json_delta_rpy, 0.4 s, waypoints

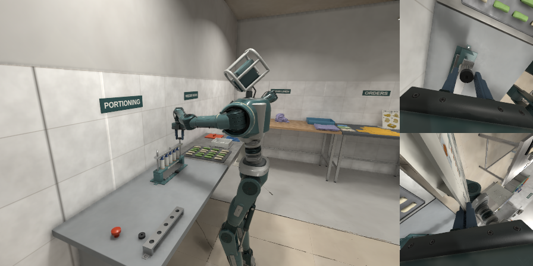R 108 -409 252, -40 61 -68, -87 -1 50, 2. L 548 -69 228, 0 1 -100, -99 -13 0, 37. Base. Camera -157 1169 638, 38 -89 -25, -92 -40 1

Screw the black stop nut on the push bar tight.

{"right": {"position": {"x": -0.1, "y": 0.0, "z": 0.5}, "rotation": {"roll": -0.2, "pitch": -0.1, "yaw": -0.9}, "grip": 0.00}, "left": {"position": {"x": -0.4, "y": 0.3, "z": -0.5}, "rotation": {"roll": 0.1, "pitch": -0.1, "yaw": -19.0}, "grip": 0.23}, "base": {"forward": 0.0, "left": 0.3, "turn_left": 0.0}}
